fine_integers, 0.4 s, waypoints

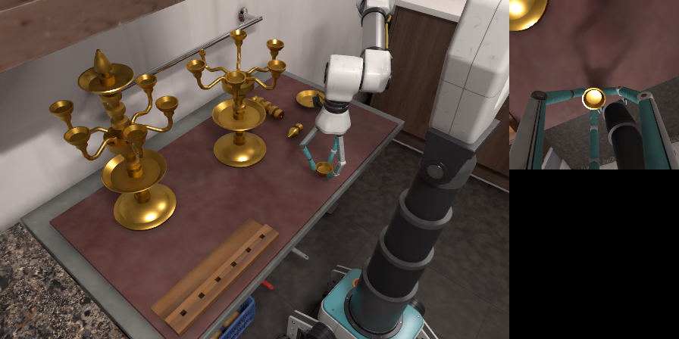R 268 37 59, 0 0 -100, -77 -64 0, 38, tips 0 -25 198, 22 12 198, -22 13 199. Base. Camera -116 705 791, 50 -51 -70, -71 -70 1
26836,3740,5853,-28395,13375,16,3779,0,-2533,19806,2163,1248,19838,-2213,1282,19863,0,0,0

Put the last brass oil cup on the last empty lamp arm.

28995,8674,17853,-27396,15454,91,2280,0,-1009,19398,46,71,19081,169,-34,19071,-5,45,0
